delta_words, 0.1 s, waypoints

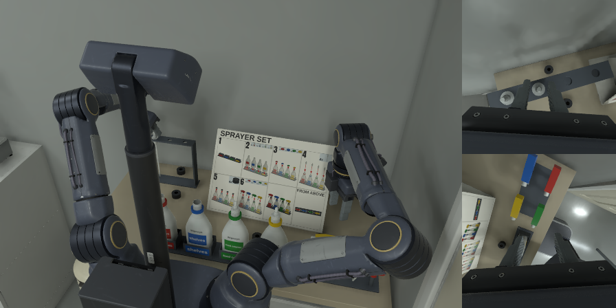R 283 753 832, 0 100 0, 23 0 -97, 52. L -291 815 1330, 28 87 41, 83 0 -56, 30. Base. Camera 1891, 0 57 82, 100 1 0

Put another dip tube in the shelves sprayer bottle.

R near 1 tipaway 0 L left 1 near 1 tipaway 0 close 30 B500500500
